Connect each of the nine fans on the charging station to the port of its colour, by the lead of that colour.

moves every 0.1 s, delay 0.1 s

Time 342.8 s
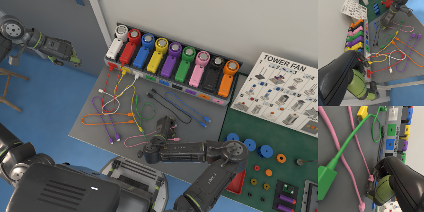C572 R518737303569570520471501596004t517533605i519562607m506544570r490540562l479540556e566683265 L413682352501600500400501507026t516481606i516425607m506456574r490460566l479461559e346652300

R501482498m500500497r500500497l500500498
R500479499t501505498i501494498m500500497r500500497l500500498
R500484499t501502499i501496499m500500497l500501498
R500492499m500500497r500501498l500501498
Rt500503499
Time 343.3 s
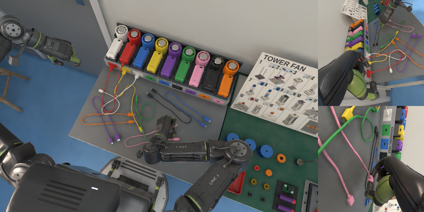C572 R518730303569570520471502596004t518533606i518561608m507544565r490540558l479540553e567680265 L413682352501600500400501507026t516481606i516425607m506456574r490460566l479461559e345652300

Rm500501498l500501499
Rr499501499
R504496501500497500500t500504498i500495498l500501499
R510490503501490500500t500505498r500501499
R517482505501483500500t501506498i501494498r500501499e529472466
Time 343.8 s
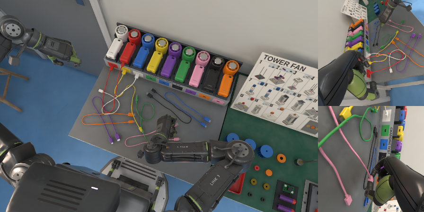C572 R520728304568569525464501593005t517533606i518561608m507545563r490542557l478542551e571677262 L413683352501600500400501507026t516481606i516425607m506456574r490460566l479461559e345652300

R522476507501476500500i501494497m500500499e537464446
R524471508501472500500t501507497i502492496r500501499e538464429 Le500500500
R524466508501471499500t501509496i502491496
R521459507501472499500t501510495i502490495
R517453506502474500500t501512494i502489494
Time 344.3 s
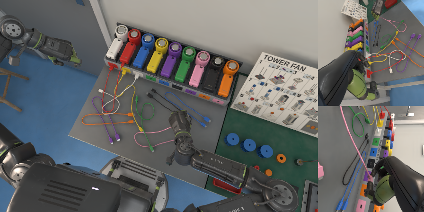C572 R531711310549568555424502565005t518533606i519560608m507545563r490543556l478542551e587659226 L413682352501600500400501507026t516481606i516425607m506456574r490460566l479461559e345652300

R511450505503477500500t501513494i502488493
R506449503503481500500i501487493
R503450502502483500500e497483480
R502450501502484500500e497486486
R500449500503485499500e498490491
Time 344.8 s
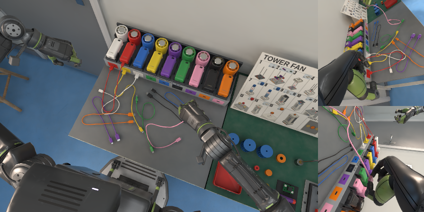C572 R534684312526565572406499534005t517533607i518561608m507545563r490543556l478542551e587650209 L413682352501600500400501507026t516481606i516425607m506456574r490460566l479461559e345652300

R498448497503486499500i502488493e498491496
R496448494502487499500t501510495i502490494e498491499
R493449491503488499500t501508496i502491495e498491500
R490451488504489499500t501510495i502490494e498491500
R487453484504491500500e498491499
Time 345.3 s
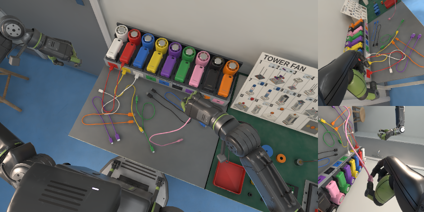C572 R530655309509559580401500511005t517533606i518561608m507545563r490543556l478542551e586645208 L413682352501600500400501507026t516481606i516425607m506456574r490460566l479461559e345652300

R485455481505493500500t501508496i502492495e497490497
R483456479505495500500t500506498i501494497
R482457477505496500500t500506497
R481458476505496500500
R481458476506496500500
